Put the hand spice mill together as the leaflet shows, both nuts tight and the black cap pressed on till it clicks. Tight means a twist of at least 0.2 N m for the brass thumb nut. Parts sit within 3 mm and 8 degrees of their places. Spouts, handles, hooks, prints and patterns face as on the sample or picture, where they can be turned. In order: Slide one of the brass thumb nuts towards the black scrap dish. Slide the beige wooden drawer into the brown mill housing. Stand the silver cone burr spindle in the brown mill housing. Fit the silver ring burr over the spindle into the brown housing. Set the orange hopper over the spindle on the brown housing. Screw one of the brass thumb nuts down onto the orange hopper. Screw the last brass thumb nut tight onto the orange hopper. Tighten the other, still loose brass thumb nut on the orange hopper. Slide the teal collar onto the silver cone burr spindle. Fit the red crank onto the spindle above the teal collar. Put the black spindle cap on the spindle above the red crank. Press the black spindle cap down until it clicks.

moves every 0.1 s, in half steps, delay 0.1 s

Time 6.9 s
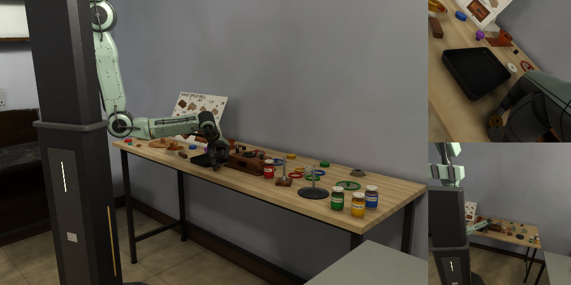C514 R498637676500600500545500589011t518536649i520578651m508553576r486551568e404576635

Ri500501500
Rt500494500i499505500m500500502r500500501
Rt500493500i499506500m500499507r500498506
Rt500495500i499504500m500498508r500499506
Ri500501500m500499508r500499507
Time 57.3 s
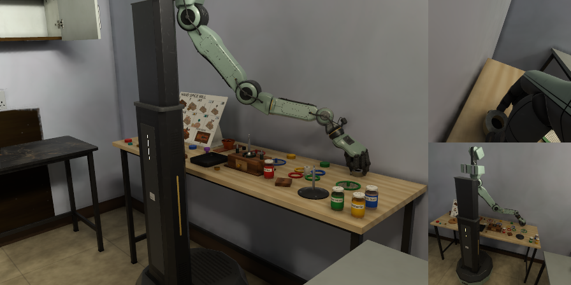C514 R646635644522597514553500415024t519526649i521585650m508552582r487549573e536556686

R497488501500498500500
R496468505500494500500m500501497r500501497
R490450511500490500500
R478440522500484500500
R470436532500480500500m500501499r500501498
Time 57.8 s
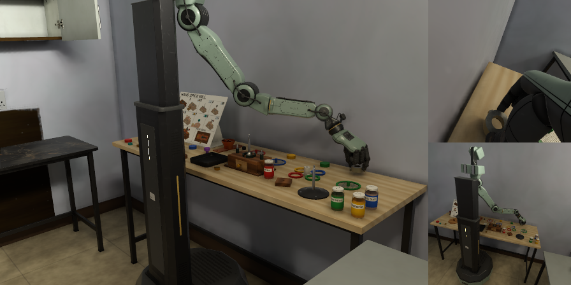C514 R645629646521597514557500418025t519525649i520585650m508553577r487551569e532559687

R463436540500474500500
R457440546502470501500
R450440553502468501500
R446440558502466501500
R445440562502464501500
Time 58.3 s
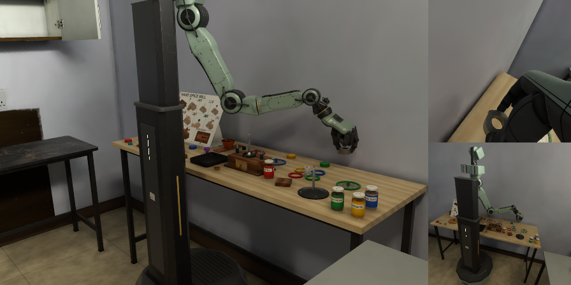C514 R634612657517597519575499434025t519525649i520585650m508554576r487552567e517567691

R445440562502462501500
R445440562502462501500
R443438561502464501500
R445440562502468501500
R446444558501472503500
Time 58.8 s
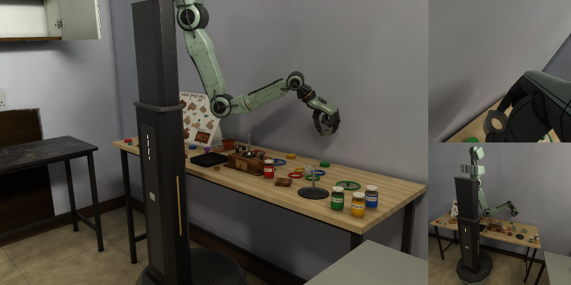C514 R618595675510597523593499463025t519525649i520585650m508554576r487552567e506572695

R456452548501478503500
R469466536503486503500
R483480519503492503500
hold
R500498500
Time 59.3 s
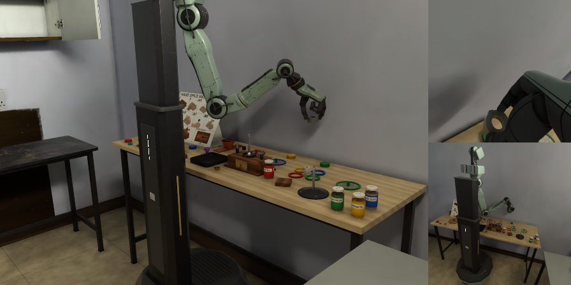C514 R607584686505597525598500480025t519525649i520585650m508554576r487552567e503573697

hold
hold
B496500498
B488500494
B478500489
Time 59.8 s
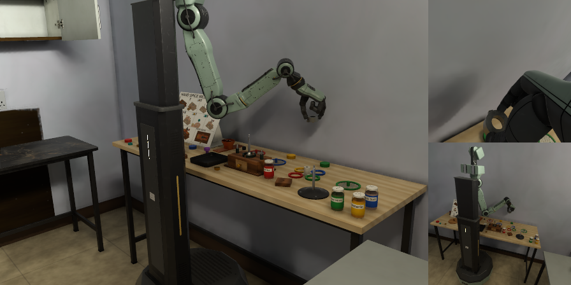C514 R607584686505597525598501480025t519525649i520585650m508554576r487552567e503573696

B469500485
B460501480
R496498499501500498500 B453501476
R497498497 B448501476
B444501474
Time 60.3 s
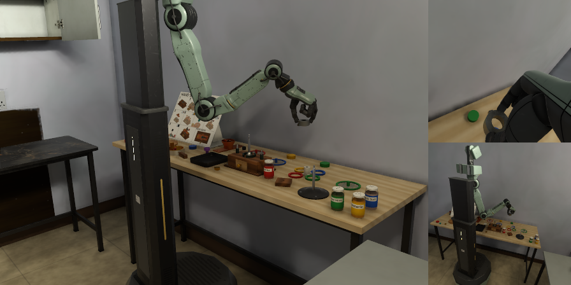C514 R591585666507597525596500473025t519525649i520585650m508554576r487552567e487573683

B442502472
B443502472
B445501475
B448501477
B454501478
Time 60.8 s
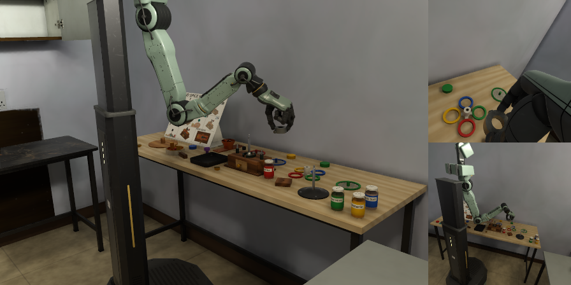C514 R560584635509597524593500464025t519525649i520585650m508554576r487552567e459573663

B462501481
R504500502 B470501486
B479500491
B490500496
R504500504 B497500502
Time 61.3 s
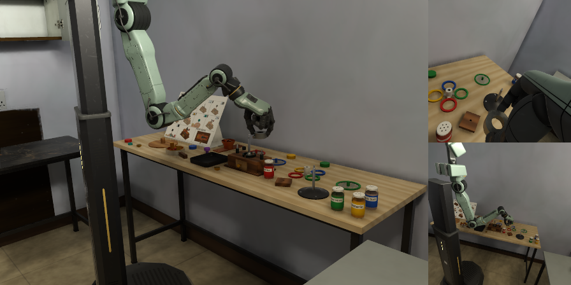C514 R540584618511597524591500458025t519525649i520585650m508554576r487552567e441573652

B499500511
B497500523
B495500534
R496496501 B494500544
B493500551
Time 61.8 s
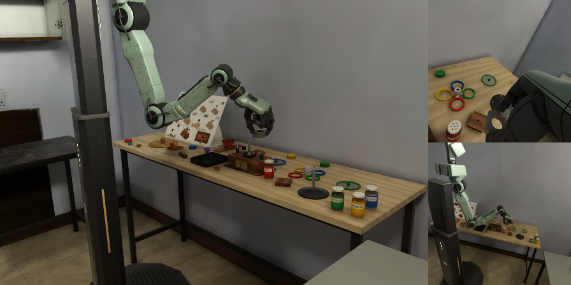C514 R541585626509597524593500463025t519525649i520585650m508554576r487552567e440573654

B491500556
R501500502 B491500560
B491500561
B491500559
B492500554
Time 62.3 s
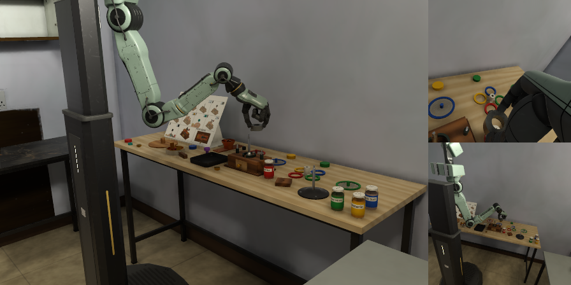C514 R541584656504597525599500484025t519525649i520585650m508554576r487552567e436573661

B493500548
B494500540
R501500498 B495500531
B497500520
R499498497 B499500508
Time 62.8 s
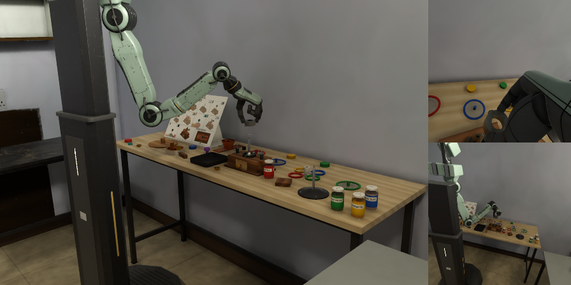C514 R536585679500597526600500502025t519525649i520585650m508554576r487552567e431573666

R502498497
hold
hold
hold
R497498501
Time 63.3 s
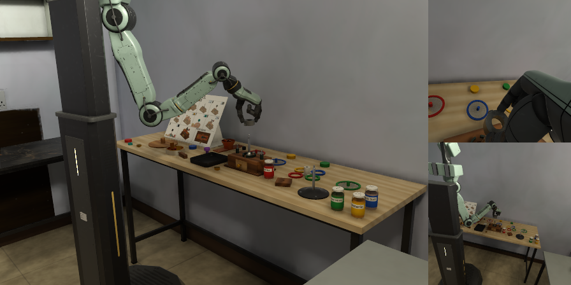C514 R536585680499597526600500503025t519525649i520585650m508554576r487552567e431573666

hold
hold
hold
R498516499
R497534501
